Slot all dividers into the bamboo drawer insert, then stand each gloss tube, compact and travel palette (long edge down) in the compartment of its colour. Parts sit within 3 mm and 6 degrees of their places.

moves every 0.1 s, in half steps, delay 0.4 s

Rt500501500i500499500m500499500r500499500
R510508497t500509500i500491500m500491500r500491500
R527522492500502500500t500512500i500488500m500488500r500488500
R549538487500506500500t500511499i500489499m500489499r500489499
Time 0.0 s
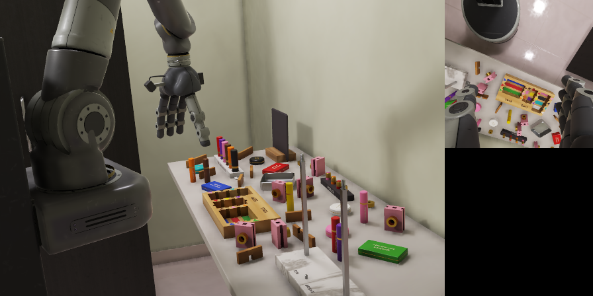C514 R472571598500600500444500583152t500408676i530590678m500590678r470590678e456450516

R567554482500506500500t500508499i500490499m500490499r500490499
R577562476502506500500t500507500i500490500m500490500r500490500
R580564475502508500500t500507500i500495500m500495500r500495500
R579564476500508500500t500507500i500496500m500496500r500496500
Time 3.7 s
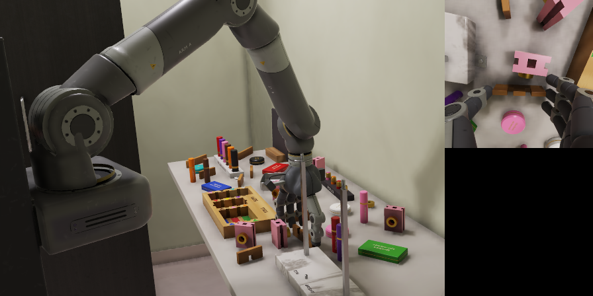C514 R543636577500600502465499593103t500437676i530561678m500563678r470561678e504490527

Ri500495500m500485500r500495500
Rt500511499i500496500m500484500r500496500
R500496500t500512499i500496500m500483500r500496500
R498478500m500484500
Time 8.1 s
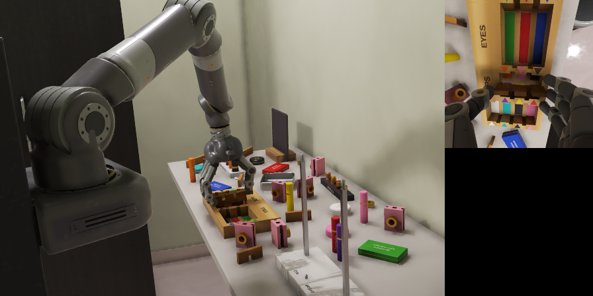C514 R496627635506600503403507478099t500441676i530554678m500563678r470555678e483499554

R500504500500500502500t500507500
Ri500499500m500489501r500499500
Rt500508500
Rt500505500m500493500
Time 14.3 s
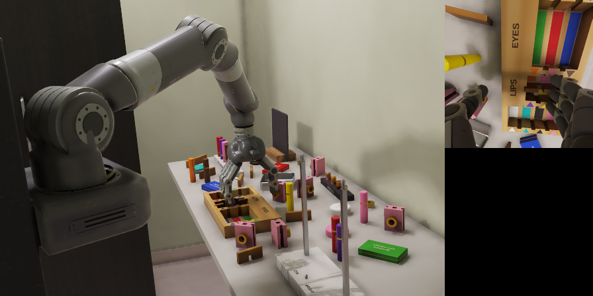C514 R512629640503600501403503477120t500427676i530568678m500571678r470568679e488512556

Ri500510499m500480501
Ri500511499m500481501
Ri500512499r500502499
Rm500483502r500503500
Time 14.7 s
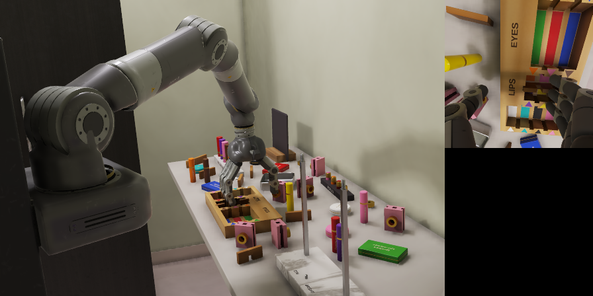C514 R512629640503600501403503477118t500427676i530566679m500569678r470569678e488512556

Ri500504499m500484502
Ri500502499m500485502r500503500
R504526500i500501499m500485502
R504530500i500499500m500486502r500503501
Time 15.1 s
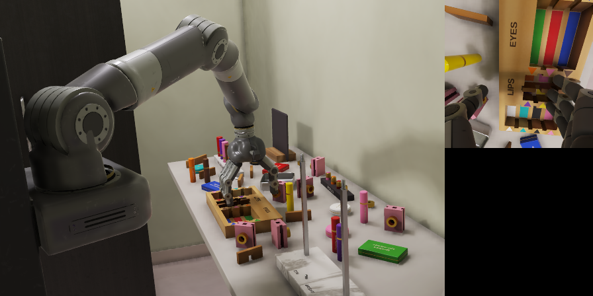C514 R512630639503600502403503477116t500427676i530574678m500567678r470569678e489512556

R502532500i500498500m500486502r500503501
Ri500496500m500487502
Ri500495500
Ri500495500m500488502r500503501
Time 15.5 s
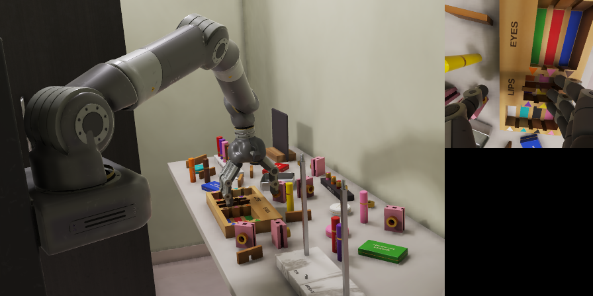C514 R512630640503600502403504477116t500428676i530576678m500567678r470570677e489512555

Ri500495501m500489502
R500518500
R500498500i500496501m500490502
R498468500t500508500i500490501m500499500r500491501
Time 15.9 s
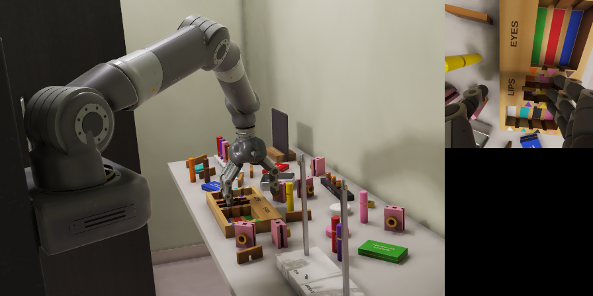C514 R512630640502600503403503477116t500427676i530574677m500567678r470570677e489512555

R498434498499504490500t500512500i500488500m500502499r500489500
R502418494500510494500i500488500m500506499r500489500
R507428490500518496500t500508500i500489500m500505499r500489500
R511448489500524500500t500505500i500488500r500489500
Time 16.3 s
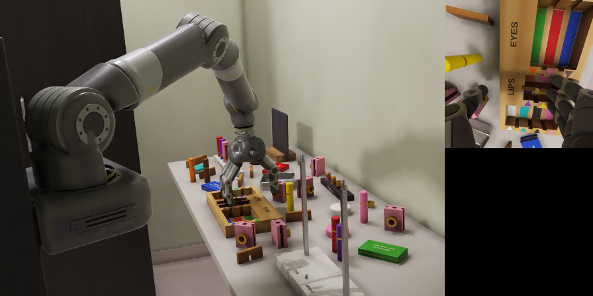C514 R512629640504600502403505477115t500427676i530569678m500565680r470573678e489511555

R513470487500526502500t500505500i500488500r500489500
R517488485500528500500t500507500i500488500r500489500
R517498485500528500500t500507500i500488500r500488500
R517502485502528502500t500507500i500488500r500488500
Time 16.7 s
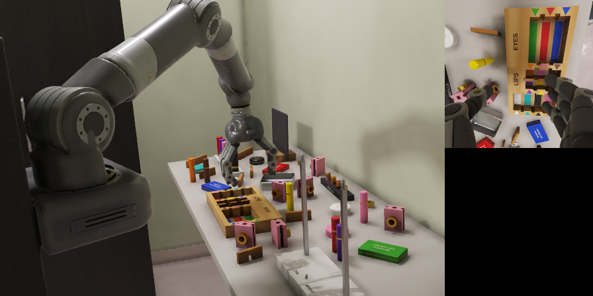C514 R513614638508600502402508485107t500438676i530557678m500568679r470560678e486499552

R519502483502528502500t500507500i500488500r500488500
R519502483502526502500t500509500i500488500r500488500
R517500487502526502500t500511500i500487500r500487500
R517500485502528500500t500511500i500489500r500487500
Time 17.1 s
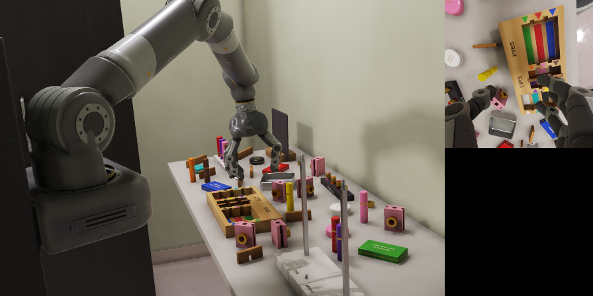C514 R517610635508600501401508509101t500445676i530541678m500569678r470545678e486496550

R519502485502528500500t500512500i500494500r500489500
R517502483502528502500t500512500i500496500r500494500
R517502483502528502500t500512500r500496500
R519502485502526502500t500513500
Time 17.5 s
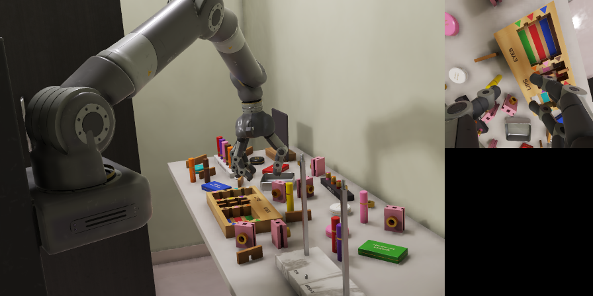C514 R521610632506600501405506530092t500454676i530527678m500569678r470530678e487495549

R519502485502526502500t500502500i500499500
R519502485502528500500t500504499i500497499m500496500r500497499
R517502485502528500500t500504500i500499500m500498500r500499500
R515500485502528502500t500506500m500490500
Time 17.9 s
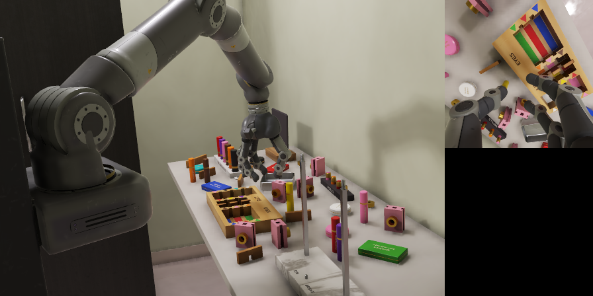C514 R525611628505600501414504550079t500467676i530522678m500569678r470522679e489494547

R517500483502528502500t500505500i500501500m500489500r500501500
R519502483502526500500m500489500
R517502485502526500500m500489500
R517502485504528502500t500501500m500488500
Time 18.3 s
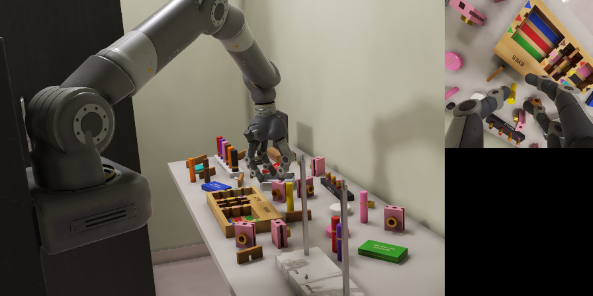C514 R528611625505600501425503566073t500471676i530520678m500567678r470520678e490493546

R519502485504528502500m500488500
R517502483502528500500m500488500
R517502485502526500500m500488500
R517500485504526500500m500488500
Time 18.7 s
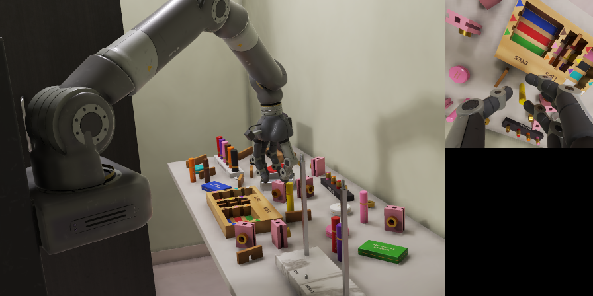C514 R533611621504600502443501582055t500476676i530521678m500554678r470521678e491492544

R519500483504528500500m500488500
R517504483502528500500m500487500
R517512485502526500500m500487500
R517526487502524500500t500504499i500498500m500499500r500498500
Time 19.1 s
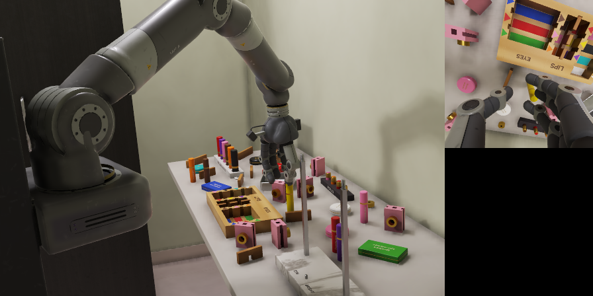C514 R537612618504600504461498592040t500477676i530521678m500540678r470521678e492491542

R517544487502522500500t500509497i500496499m500500499r500496499
R513556491502518500500t500499500i500501500m500496500r500501500
R508560492502510500500t500498501i500501500m500494500r500501500
R506552496502504500500
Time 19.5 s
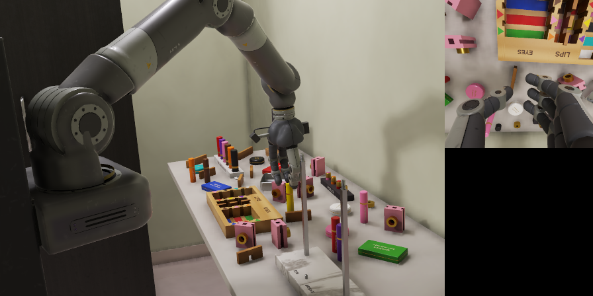C514 R540613615505600505479496598027t500477676i530521678m500527678r470521678e492490541

R504542498i500501500
R502528498
Rt500499500
R500502500
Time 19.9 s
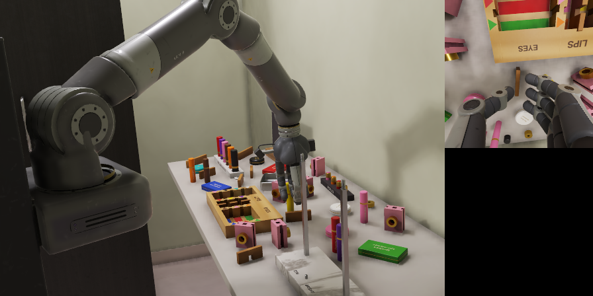C514 R543626612505600505493495600021t500479675i530520678m500522678r470520678e495496543

hold
hold
R500504500502500504500
R500510500502500508500
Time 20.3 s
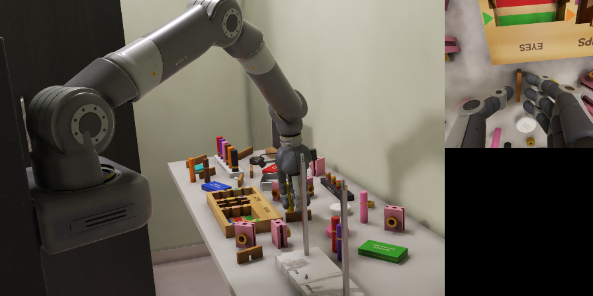C514 R544631612505600506493495600020t500477676i530521678m500521678r470520678e496500544

R502522498502500508500
R502526500502500506500
R500516500
R500504500
hold
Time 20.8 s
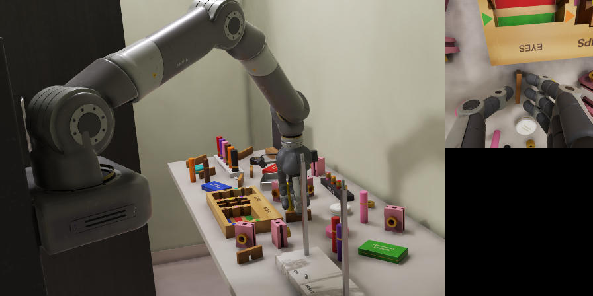C514 R544632612503600506493494600021t500477676i530521678m500521678r470520678e498502543

Rt500505500i500496500m500495500r500496500
Rr500495500
R500498500t500505500i500496500m500494500
Rt500505500i500495500m500494500r500495500
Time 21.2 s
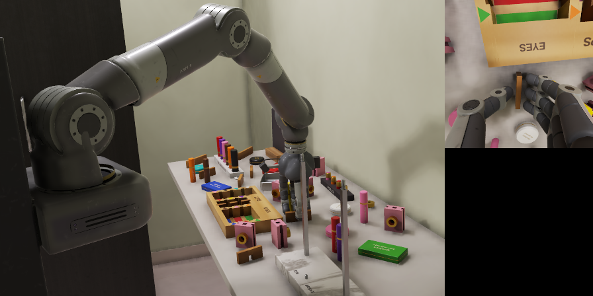C514 R544636612500600507494493600021t500477676i530521678m500521678r470520678e500506543

Rt500505500m500494500r500495500
Rt500505500i500496500m500494500r500495500
Rt500501500i500495500m500499500r500498500
Rt500500499i500495500m500500499r500501500
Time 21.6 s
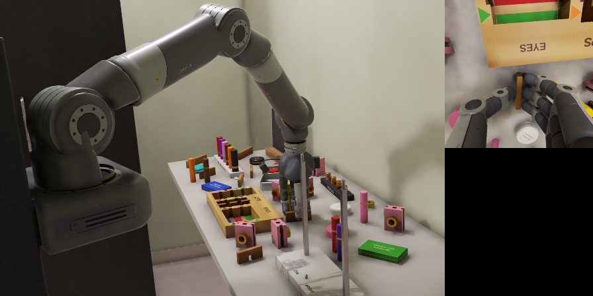C514 R544636612500600507494493600014t500480676i530518678m500517678r470517678e500506543

Rt500506498i500499499m500496498r500497499
Rt500514494i500497498m500492497r500493497
Rt500521491i500494497m500488496r500489496
Rt500521490i500491496r500489495
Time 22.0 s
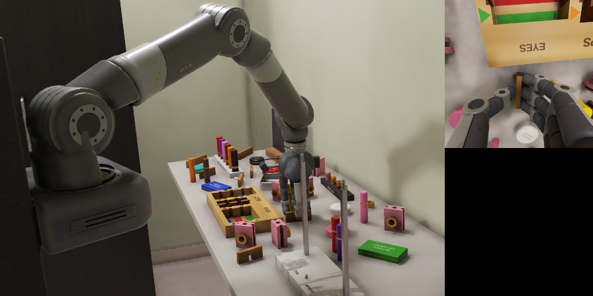C514 R544635612500600507494493600007t500483677i530514678m500513679r470513679e500506543

Rt500519491m500488495r500490496
hold
hold
R500480500
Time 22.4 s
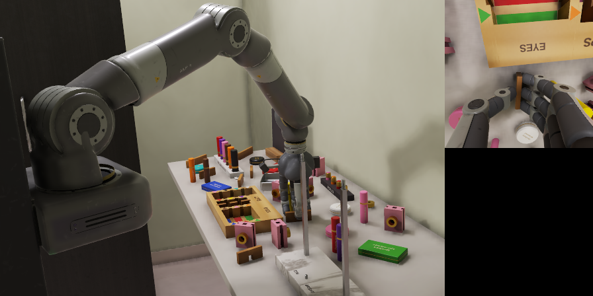C514 R544636612500600507494493600005t500485676i530513678m500513678r470513678e500506543

R500456500500502500500
R496426504500504500500
R488410507500508500500
R475410519500518500500
R464422528498528502500
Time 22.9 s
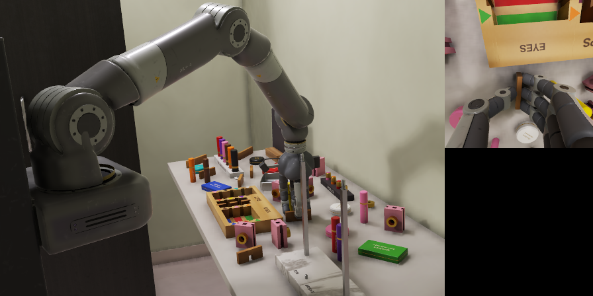C514 R544634612500600507494493600004t500485676i530513678m500512678r470512678e500504543

R458450536498532502500
R454478537500534500500
R452498537500536500500
R454506537500536500500
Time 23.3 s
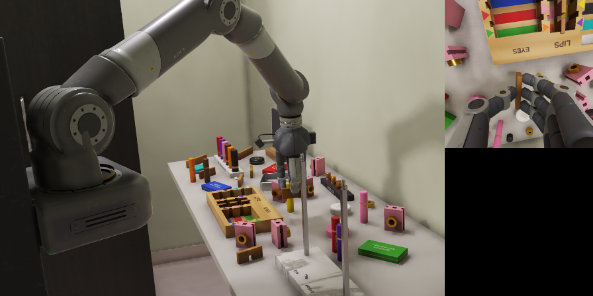C514 R541616614501600508502492600004t500485676i530513678m500512678r470512678e495492541

R452510537500536500500
R454512537500534500500
R452512537500534500500
R452512537500536500500
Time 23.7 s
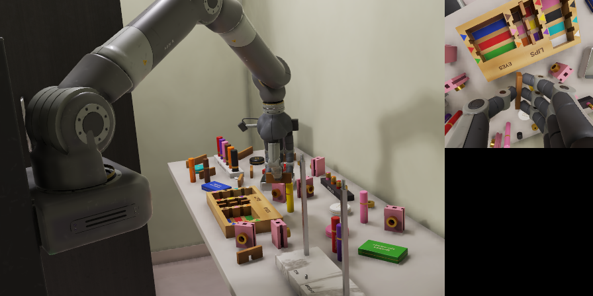C514 R531609622502600507528493596004t500485676i530513678m500512678r470512678e486489546

R454510537500536500500
R454510535500536500500
R454512535500534500500
R454512537502534500500
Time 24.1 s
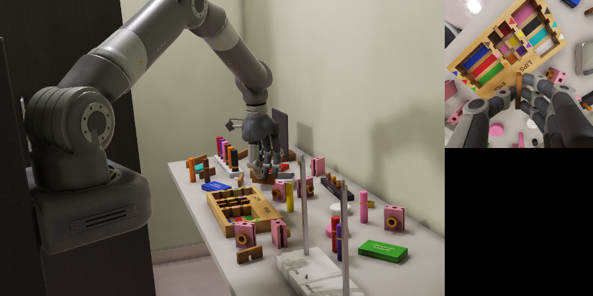C514 R520612631504600506553493584004t500485676i530513678m500512678r470512678e478491553

R452512537502536500500
R454510537500536498500
R454510537500536500500
R454512537500536500500
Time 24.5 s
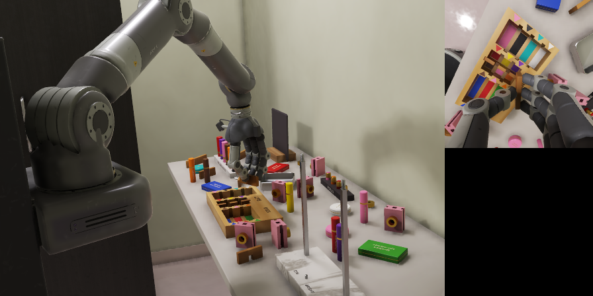C514 R510614639505600504574494566004t500485676i530513678m500512678r470512678e469495560

R456516536500534500500
R456520534502532500500
R471530522502522500500
R487536509500508500500
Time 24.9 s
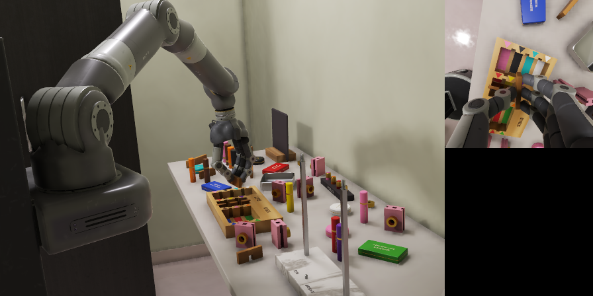C514 R499617648506600503590493543004t500485676i530513678m500512678r470512678e461501566

R498524502500502500500
hold
hold
hold
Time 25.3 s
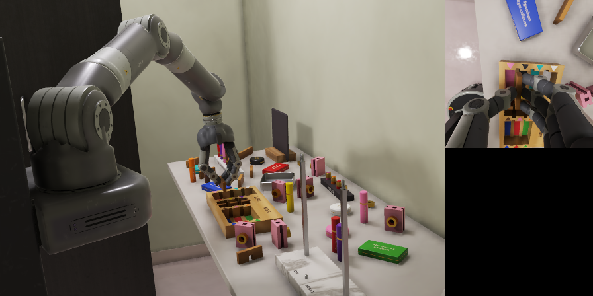C514 R490622655507600502598493521004t500485676i530513678m500512678r470512678e455509570

R502500500
R502500500494498498500
R504502502484498493500
R502506504482498493500
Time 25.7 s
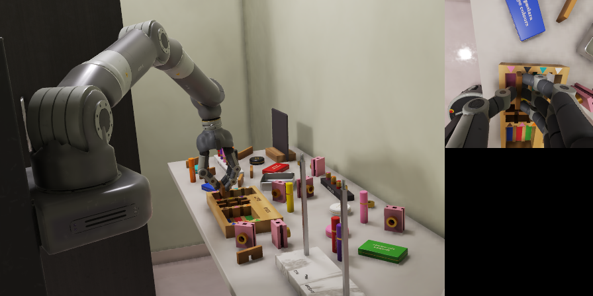C514 R490625655507600501598493520004t500485676i530513678m500512678r470512678e455512571

R498510502
R498508500i500490496r500490496
R500504502
R500506504
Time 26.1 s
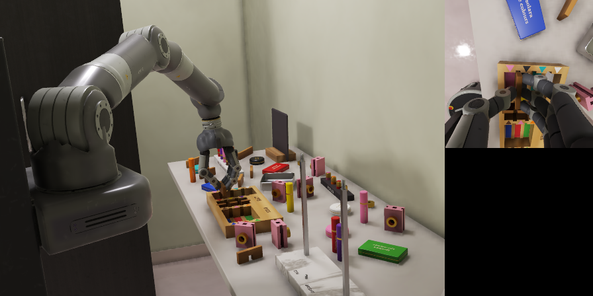C514 R491625655509600496597492521004t500485676i530513678m500512678r470512678e454517572

R500510502
R502510498506500500500
R502512496512500503500
R502512494514500503500
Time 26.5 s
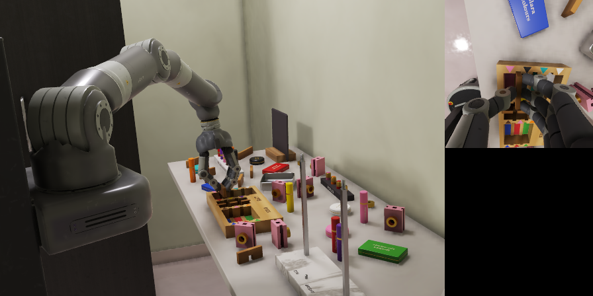C514 R490627656510599492597492522004t500485676i530513678m500512678r470512678e454523574

R502512494512500503500
hold
R500504498502500500500
hold
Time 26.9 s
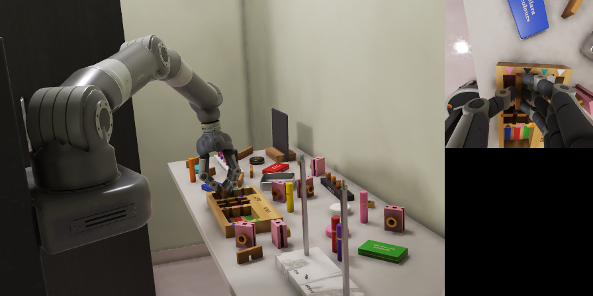C514 R491628655510599496597491522004t500485676i530513678m500512678r470512678e454519573

hold
Rt500510496i500494498m500494498r500494498
Rt500501500i500499500m500499500r500499500
Rt500499500i500501500m500501500r500501500
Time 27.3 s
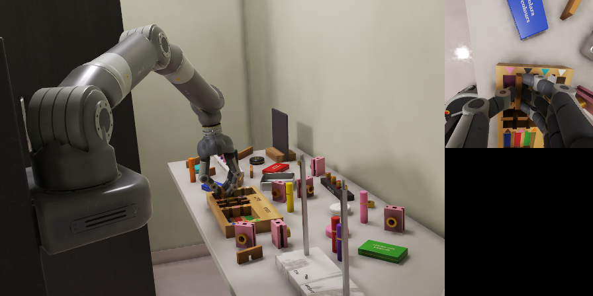C514 R491629655508600502597492521004t500485676i530513678m500512678r470512678e455514572

Rt500498500i500503500m500503500r500503500
Rt500497500i500504500m500504500r500504500
R502502500
Ri500501500m500502500r500502500
hold
